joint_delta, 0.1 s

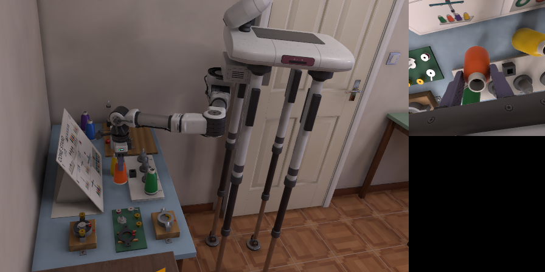R joints -88 94 93 100 87 86 153, 647 317 138, 0 0 -100, 26 -97 0, 43. Torso joints 662. Base. Camera 432 1552 998, -8 -87 -49, -99 3 11

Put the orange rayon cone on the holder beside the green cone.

R446525470587471517466496 B500500500
